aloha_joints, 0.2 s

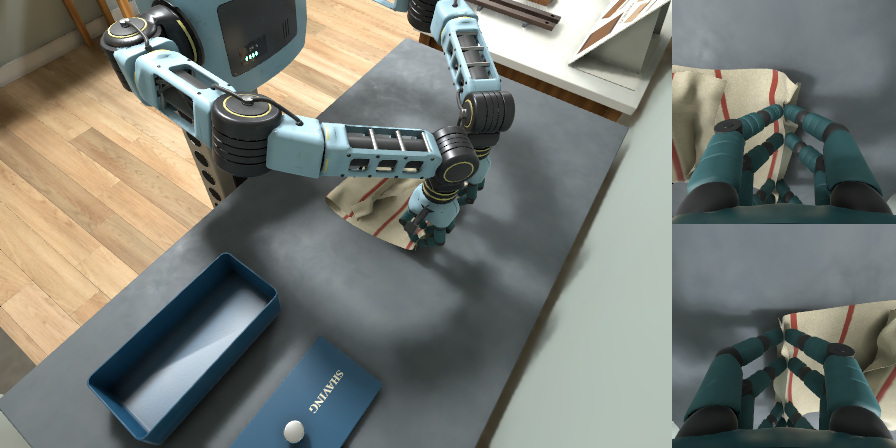R joints 94 12 -107 59 -78 79 47, 575 -70 42, 0 0 -100, -100 1 0, 0, tips 18 -8 129, 19 8 130, -19 11 130, -19 -4 129. L joints 87 10 -93 57 -91 85 52, 575 53 42, 0 0 -100, 100 8 0, 0, tips 18 7 130, 19 -8 130, -19 -7 131, -19 7 132. Torso joints 660. Base. Camera 697 -521 718, -33 45 -83, 79 61 1
[1.512, 0.175, -1.624, 0.997, -1.591, 1.484, 0.904, 0.00, 0.018, 0.007, 0.130, 0.019, -0.008, 0.130, -0.019, -0.007, 0.131, -0.019, 0.007, 0.132, 1.642, 0.204, -1.862, 1.037, -1.369, 1.372, 0.816, 0.00, 0.018, -0.008, 0.129, 0.019, 0.008, 0.130, -0.019, 0.011, 0.130, -0.019, -0.004, 0.129, 0.660, 0.000, 0.000, 0.000]

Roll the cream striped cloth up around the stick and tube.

[1.526, 0.203, -1.620, 1.057, -1.586, 1.498, 0.917, 0.00, 0.018, -0.008, 0.123, 0.019, 0.013, 0.119, -0.019, 0.017, 0.117, -0.019, -0.017, 0.117, 1.662, 0.230, -1.860, 1.099, -1.369, 1.377, 0.850, 0.00, 0.018, 0.004, 0.123, 0.019, -0.012, 0.119, -0.019, -0.009, 0.119, -0.019, 0.015, 0.117, 0.660, 0.000, 0.000, 0.000]
